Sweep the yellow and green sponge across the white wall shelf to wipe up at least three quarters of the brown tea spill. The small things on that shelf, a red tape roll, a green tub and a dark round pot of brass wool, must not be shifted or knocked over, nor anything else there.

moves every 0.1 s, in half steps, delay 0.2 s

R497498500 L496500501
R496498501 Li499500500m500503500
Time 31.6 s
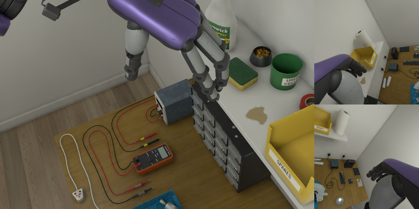C550 R425640247500600500593500464168t526482716i537682718m507683719r478684713l451681680e336570150 L490641381500600500407500536168t526519716i537318718m507317719r478316713l451319680e369621462

L494498503i496500500m500534497r500518502l500504502
Li493500499m501577474r501572489l503539511
Li492500499m503592433r503602448l510593492
Li494500499m503564427r504583408l513603443
Li497500500m503525450r503535422l508562421
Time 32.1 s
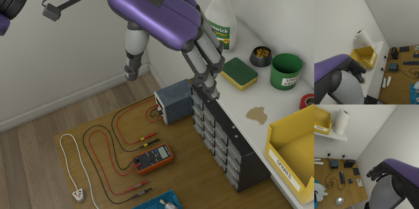C550 R425641247500600500593500464168t526481716i537682718m507683719r478684713l451681680e336570150 L490641381500600500407500536143t526519716i531318718m508381702r478371708l453348690e369620462

Lr501505461l502515441
Lm500501490l500499479
Lt500499500m500500493r501500497l501499492
L498498504500496500500t500491502i500509502l501499495
L503498509500490500500t500486501i500511502r500500499
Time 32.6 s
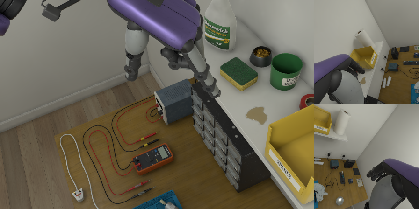C550 R425641247500600500593500464168t526481716i537682718m507683719r478684713l451681680e336570150 L490641381500600500407500536122t526519716i527318717m511424633r482430617l462433609e369620462

L507500513500482500500t500485501i500511501
L514500517499472499500t500489500i500512500
L519500523500466497500t499488500i499511500
L520500525501464499500t499488500i499511500
L522498523501464499500t500489500i500511500
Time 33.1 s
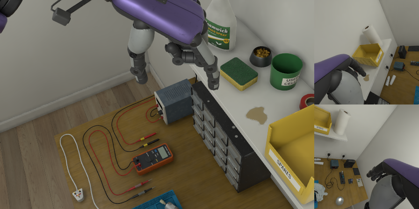C550 R425641247500600500593500464168t526481716i537682718m507683719r478684713l451681680e336570150 L494641383500600499402500519093t527500718i527337720m511424631r483430616l463432605e368617462

L522500523501464499500t500490500i500511500
L523500525501464499500t500491500i500511500
L523500525503464497500t500497500i500504500m500500498r500500499l501499499
L525500526503464497500t501486499i501514499m500500495r500499495l501499496
L525502526503464497500t501500500i500502500m500499500r500499500l501500500
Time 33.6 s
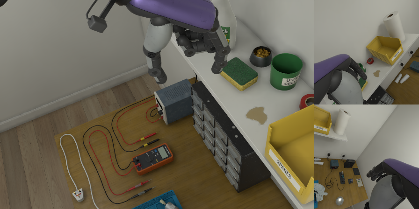C550 R425641247500600500593500464168t526481716i537682718m507683719r478684713l451681680e336570150 L501642389500600499401500484067t526483718i526354720m511424631r483430616l463432605e368606456

L534510534503464497500t501487499i501513499m500500498r500500498l500500498
L547522544501464499500t499505500i499494500m500500503r500500503l500500502
L556536551501470499500t499504500
L562544554503480497500m500500502
L559548554502488496500i500498500
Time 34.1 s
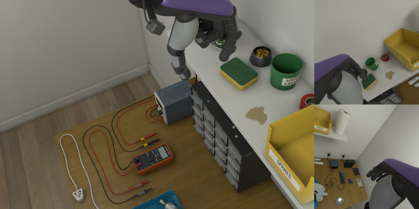C550 R424640247500600500593500464168t526481716i537682718m507683719r478684713l451681680e336570150 L512646398499600499412499452058t527476717i526361719m511424629r483430614l463431603e372593447

L555548553
L544542544502498493500
L531532534
L516516517
L503504509
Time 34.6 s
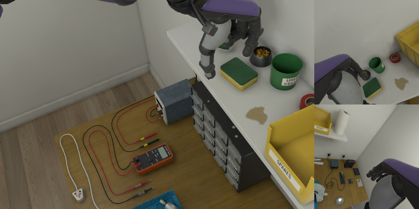C550 R425641247500600500593500464168t526481716i537682718m507683719r478684713l451681680e336570150 L528659411498600500417498445064t526480718i526356719m511424630r483429616l463431604e382595442

L494496503
hold
hold
hold
hold
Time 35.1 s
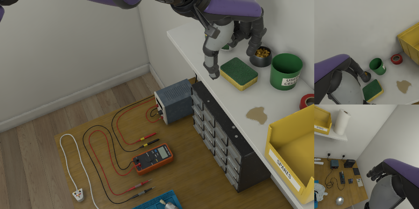C550 R424640247500600500593500464168t526481716i537682718m507683719r478684713l451681680e336570150 L530660413501600500417501445064t526480718i526356719m511424630r483429616l463431604e382597443

L491496503
hold
hold
hold
L496498504
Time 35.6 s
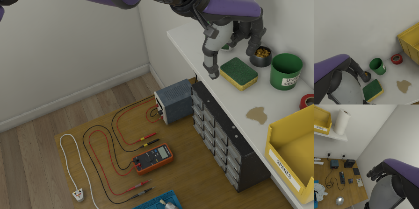C550 R424641247500600500593500464168t526481716i537682718m507683719r478684713l451681680e336570150 L529660413501600500417501445064t526480718i526356719m511424630r483429616l463431604e382597444

L496500504t500496500i500504500
L504508510500502500500t500494500i500505500
L516518517500506500500i500505500
L526534525500508500500t500496500i500505500
L530546526499508499500t500499500i500502500
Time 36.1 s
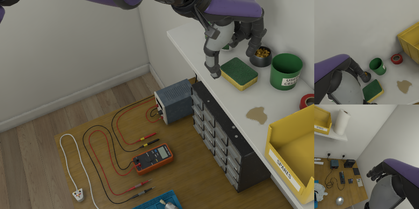C550 R424640247500600500593500464168t526481716i537682718m507683719r478684713l451681680e336570150 L531661414501600501416501446058t526476718i526360719m511424630r483429616l463431604e382597444

L518550519499506499500t500495500i500505500m500500497r500500497l501500498
L504544510t500499500i500501500m500499500r500501500l501500500
L497536503t500496500i500506500m500500499r500500498l500500499
L493532501t500501500i500499500m500500502r500500501l500500501
L494522503
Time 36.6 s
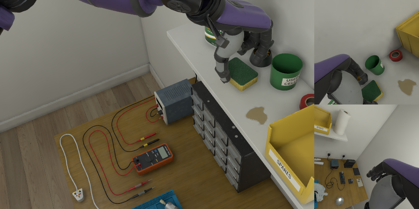C550 R425641247500600500593500464168t526481716i537682718m507683719r478684713l451681680e336570150 L537674418499600500413499451052t526472718i526365719m511423629r483430615l463431604e386603445

Lt500501500
hold
L493494501t500496500i500503500
Lt500488500i500512500
Lt500487500i500512500
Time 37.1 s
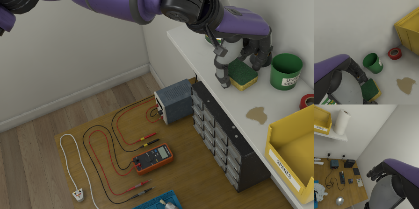C550 R425641247500600500593500464168t526481716i537682718m507683719r478684713l451681680e336570150 L537678418501600500413501451052t526472718i526364719m511424630r483430615l463431604e386606446

Lt500489500i500512500
Lt500490500i500512500
Lt500495500i500506500
Lt500494499i500506499m500500499r500500499l501500499
Lt501489498i501512498m500501494r500500495l501499496
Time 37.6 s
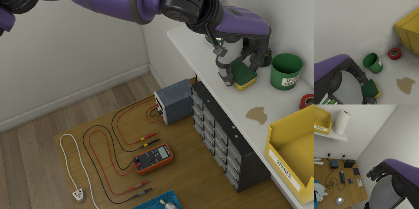C550 R425641247500600500593500464168t526481716i537682718m507683719r478684713l451681680e336570150 L537678418501600500413501450030t526458718i526379720m511424630r483430615l463431604e386606446

Lt501486497i501515497
Lm500500494r500500495l501499496
Lt501489498m500500494r500500495l501499496
Li501508498m500500494r500499495l501499496
Lm500500495r500499495l500499496
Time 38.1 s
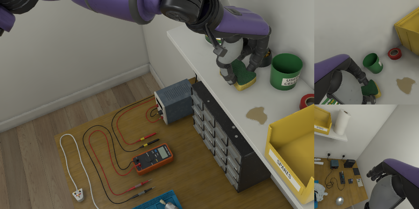C550 R425641247500600500593500464168t526481716i537682718m507683719r478684713l451681680e336570150 L537678418501600500413501450019t527451717i527388719m511424623r483430609l463430599e386606446

L493496501t500492498i501508498m500500495r499499495l500499496
L487490493m500500495r499499495l500499496
L481482480500496500500m500499495r499499496l500499496
L480478470501488499500t501493499r500498497l500499497
L481482463500480500500m500498497r500498498
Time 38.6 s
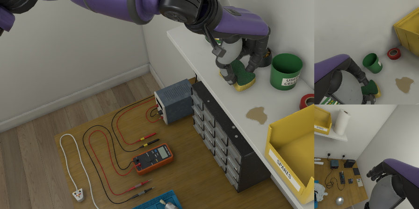C550 R425641247500600500593500464168t526481716i537682718m507683719r478684713l451681680e336570150 L536677416501600500413501450016t526448716i527389718m512424614r483429601l462428592e386605446

L487490466501476501500i501508499m500498498r500498498l500499498
L494500470500476503500r499498498
L502514470500484503500t500494499i500506499r499498499
L509524469500492503500t500496499i500505499l501500500
L512520464t500497499i500503499m500500501r500499501l501501501
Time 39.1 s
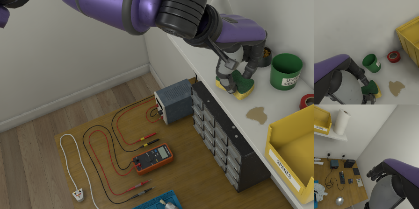C550 R425641247500600500593500464168t526481716i537682718m507683719r478684713l451681680e336570150 L534675406502600500425501434017t527448717i527389719m512421610r482426598l461426589e388596439

L514510454500500500500t500498500i500503500m500501503r500500503l502502503
L514504448t501498500i500503500m500501506r500501504l502502504
L513502447t501498500i500503499m499501507r500502505l501502505
L514502448m499501508r500502506l501502505
L514502448i501505499m499501507r500502506l501501505
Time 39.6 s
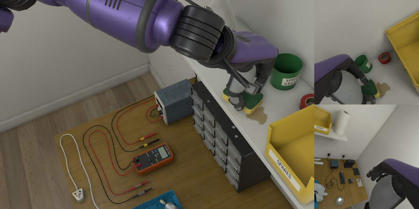C550 R424640247500600500593500464168t526481716i537682718m507683719r478684713l451681680e336570150 L538678394500600501426501432021t525451718i526385720m512423614r483426602l462429592e397592428

L514500451t501497500m500500506r500501505l501501504
L511500454t501495499i501508499
L505500473m500499500r500500499l501500500
L497500497i500507499
L488500525t501496500
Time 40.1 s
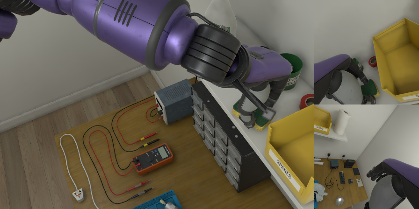C550 R424641247500600500593500464168t526481716i537682718m507683719r478684713l451681680e336570150 L543679381500600501426501433022t525452718i526384720m511424623r483428609l463431599e404589417

L480500549t501497500i500505499m500500501r500500501
L477500560m500500502l500500501
L475502561m500500503r500500502l500500502
L477500563t500496499m499500503r500501502
L475500561i500504499m499500503r500501502l501500502
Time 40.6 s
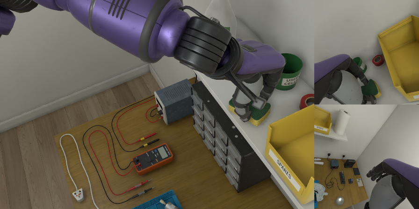C550 R424641247500600500593500464168t526481716i537682718m507683719r478684713l451681680e336570150 L540679389501600501426501433022t527453718i526385720m511424622r483428609l463431599e400590423

L478502556r500501502
L480500549m500499502l501500502
L486500532
Lr499500501
L496500507m500500501
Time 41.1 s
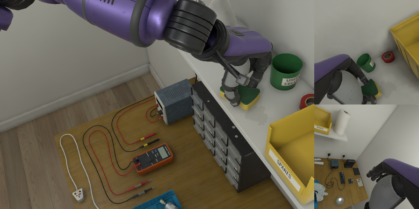C550 R424640247500600500593500464168t526481716i537682718m507683719r478684713l451681680e336570150 L536679402502600500426501433023t527453718i526384720m511424626r483430612l463431602e393595433

hold
L494500508r500499499l500500499
L492492518t500495499m500500499
L492484527
L492478538500506500500
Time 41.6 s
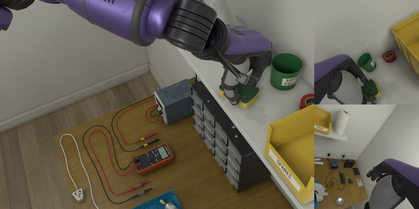C550 R424641247500600500593500464168t526481716i537682718m507683719r478684713l451681680e336570150 L536679402501600500426501433023t527453718i526384720m511424626r482429612l463431602e393595434

L492474544500514500500
L490480545500520500500
L492492541500522500500
L492502535500518500500
L493508528500514500500m499500501
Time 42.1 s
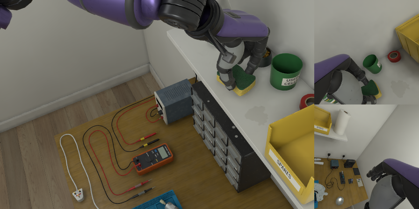C550 R424640247500600500593500464168t526481716i537682718m507683719r478684713l451681680e336570150 L535674412500600500418501442023t527453718i526384720m511424625r483429612l462431601e388599441

L494512522500508497500
L492514518
L491510511500500500500
L494502505
hold
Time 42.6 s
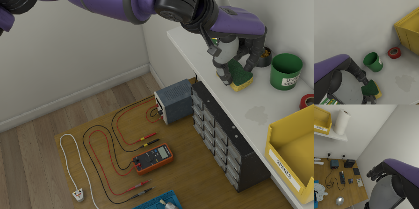C550 R425641247500600500593500464168t526481716i537682718m507683719r478684713l451681680e336570150 L534678418501600500413501451023t527453718i526384720m511424626r483429612l462431601e384607449

hold
hold
Lt500500499i500500499r500500501
Lt500509500i500490500m500499502r500501502l501501502
Lt500515500i500483500m500500504r500500503
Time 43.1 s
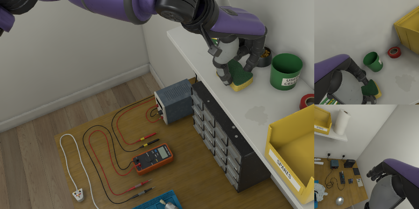C550 R425641247500600500593500464168t526481716i537682718m507683719r478684713l451681680e336570150 L534678418501600500413501451023t527453718i526384720m511424626r483429612l462431601e384607448

Lt500514500i500485500m500500503r500500503l501501502
hold
Ll500500501
Lt500501500
Li500501500
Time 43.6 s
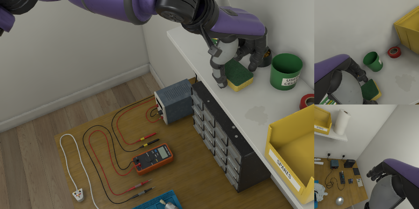C550 R425641247500600500593500464168t526481716i537682718m507683719r478684713l451681680e336570150 L534678418501600500413501451050t527470718i526366720m511424630r483429615l463432604e385607448

hold
L494494503t500499500
L493482504
L493466504
L490446501
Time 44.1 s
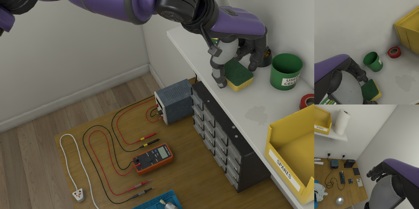C550 R425641247500600500593500464168t526481716i537682718m507683719r478684713l451681680e336570150 L534677418501600500413500451050t526470718i526366720m511424630r483429616l463432604e385607448

L483430497
L465428489
L445434483
L431440477
L424442475
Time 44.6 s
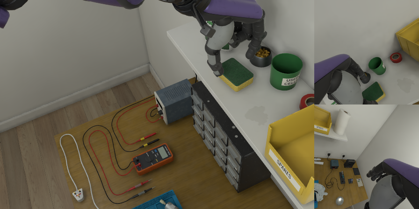C550 R425641247500600500593500464168t526481716i537682718m507683719r478684713l451681680e336570150 L530662416501600500413501451049t526470718i526366720m511424630r483429616l463432604e382603448

L426444474e494458476
L431448477
L445460483
L462474492
L479488498
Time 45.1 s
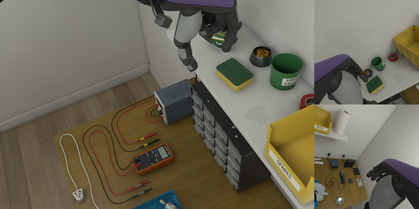C550 R424641247500600500593500464168t526481716i537682718m507683719r478684713l451681680e336570150 L514648408504600500413504451049t526470718i526366720m511424630r483429616l463432604e370600452

L490498504500500506500
hold
hold
hold
hold
